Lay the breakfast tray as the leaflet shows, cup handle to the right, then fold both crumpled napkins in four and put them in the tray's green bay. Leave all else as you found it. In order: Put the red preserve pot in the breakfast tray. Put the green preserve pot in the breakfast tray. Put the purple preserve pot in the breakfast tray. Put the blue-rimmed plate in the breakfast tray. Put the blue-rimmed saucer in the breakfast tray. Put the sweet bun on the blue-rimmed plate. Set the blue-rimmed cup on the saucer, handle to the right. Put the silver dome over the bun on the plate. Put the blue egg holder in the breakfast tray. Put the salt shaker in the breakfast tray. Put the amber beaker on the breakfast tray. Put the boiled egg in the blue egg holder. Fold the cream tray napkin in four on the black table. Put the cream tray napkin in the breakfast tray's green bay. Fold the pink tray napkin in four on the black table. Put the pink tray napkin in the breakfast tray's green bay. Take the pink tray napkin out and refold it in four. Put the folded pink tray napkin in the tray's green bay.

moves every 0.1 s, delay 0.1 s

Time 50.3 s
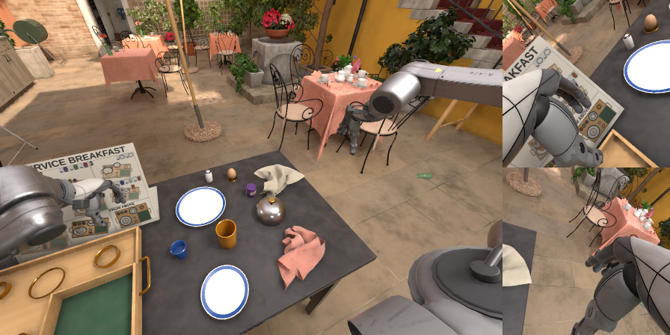C542 R581598392500600500509500600104t509490633i525612635m507613635r489613631e632530299 L402619336500600499498499400065t512490634i526409636m507408636r489456571e353590239 E480541

L547500523501507500500
L547500523501507500500
L547500523500507500500
L547500523500507499500
L547500523501507499500
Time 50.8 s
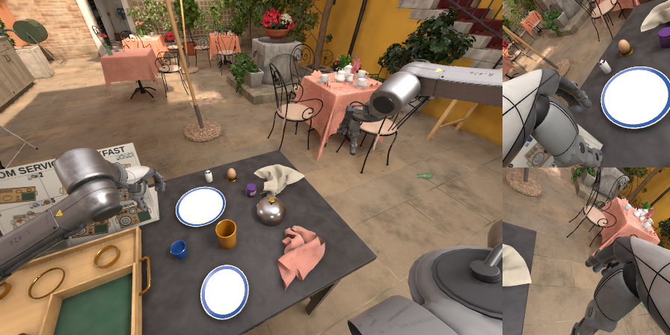C542 R581598392500600500509500600104t509490633i525612635m507613635r489613631e632530298 L426619349499600499486499401065t512490634i526409636m507408636r489456571e365595262 E480541

L547500523501507500500
L547500522501507500500e529499537
L547500522501508499500
L546501523501508499500
L546502524501507499500
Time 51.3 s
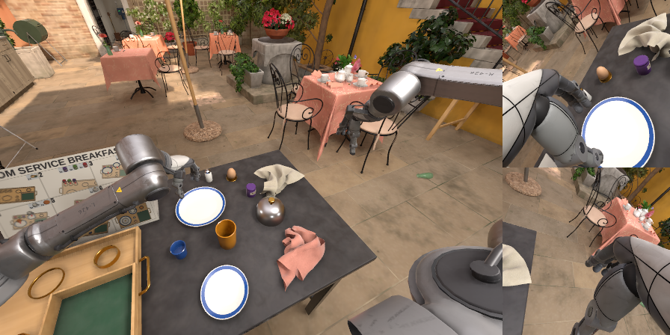C542 R581597392500600500509500600104t509490633i525612635m507613635r489613631e632530298 L453620362499600499471499404065t512490634i526409636m507408636r489456571e380595280 E480541

L546503524501506500500
L546503524501505500500
L546504524501504499500
L546506524501504499500
L545507524501504499500
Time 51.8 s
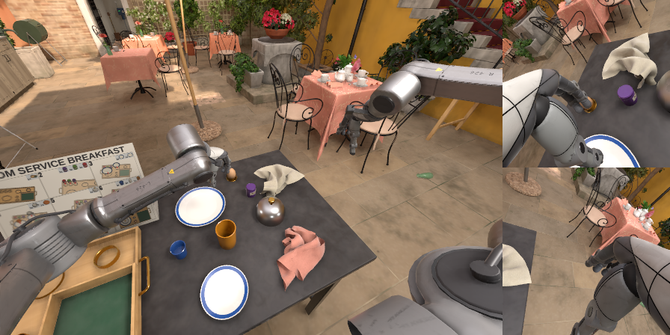C542 R581597392500600500509500600104t509490633i525612635m507613635r489613631e632530298 L478623375499600499463499407065t512490634i526409636m507408636r489456571e400594294 E480541

L545508525501504499500
L543511524501504499500
L538520521502503500500e540497512
L530529517502502499500
L517535510501502499500
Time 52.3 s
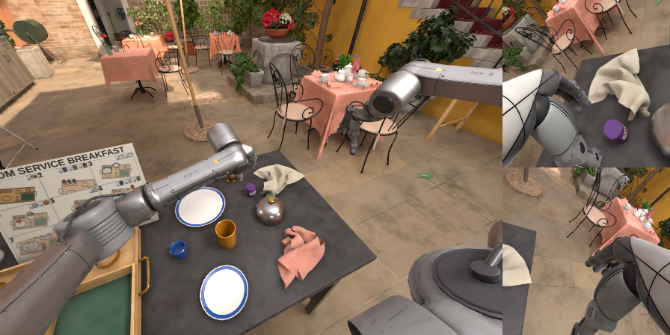C542 R581598392499600500509500600104t509490633i525612635m507613635r489613631e631530298 L496631386499600499458499409065t512490634i526409636m507408636r489456571e421592302 E480541

L505536503501501499500
L498529499
L497520498
L498510498
L499503499
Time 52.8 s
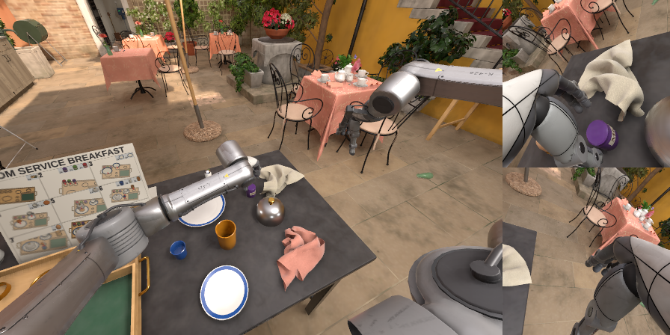C542 R581598392499600500509500600104t509490633i525612635m507613635r489613631e632530298 L498644387500600500457499410065t512490634i526409636m507408636r489456571e425598300 E480541

hold
hold
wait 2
L498498498
hold
L498499498
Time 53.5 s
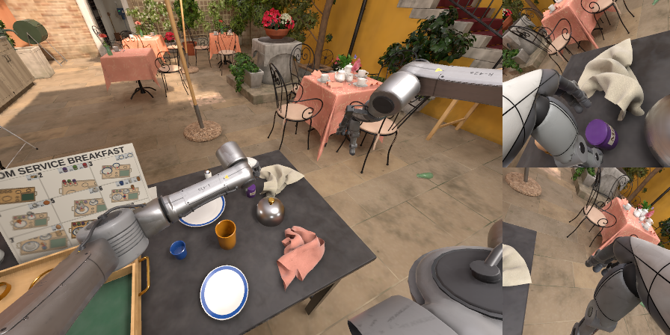C542 R581598392499600500509500600104t509490633i525612635m507613635r489613631e632530298 L497644387500600500457500410065t512490634i526409636m507408636r489456571e425598300 E480541

hold
hold
hold
L499507499
L500516499
L500521499
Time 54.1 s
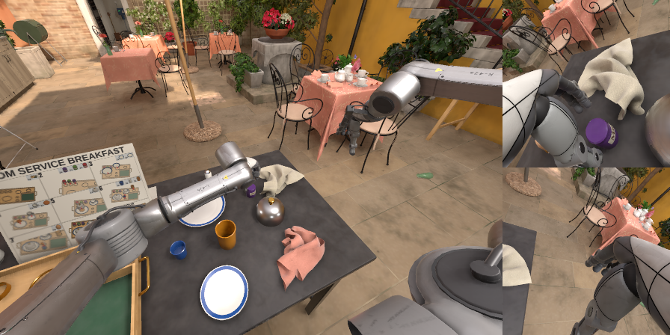C542 R581598392499600500509500600104t509490633i525612635m507613635r489613631e632530298 L497647387500600500457500410065t512490634i526409636m507408636r489456571e425600299 E480541

L500519499
L499511499501499500500
L499504498
hold
hold
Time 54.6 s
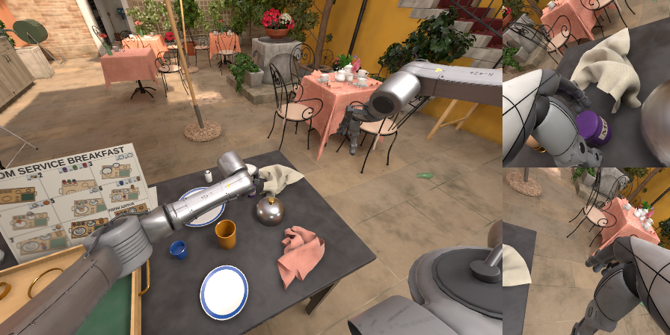C542 R581598392499600500509500600104t509490633i525612635m507613635r489613631e632530298 L497653387500600500458500409065t512490634i526409636m507408636r489456571e427603298 E480541

Lt500498500i500501500m500502500
Lt501495500i500505500m500505500
hold
Lt501495500i500505500m500506500
Lt501496500i500505500m500506500
Lt501496500i500505500m500506500
